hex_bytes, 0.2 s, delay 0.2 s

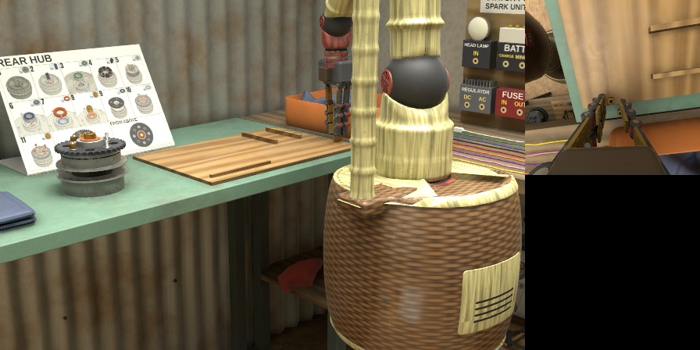R 188 416 1922, 0 100 -1, -58 1 81, 28. Base. Camera 1306, 0 27 96, 100 1 0

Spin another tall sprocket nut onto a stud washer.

8047DB83D8077F948ECA1800800800
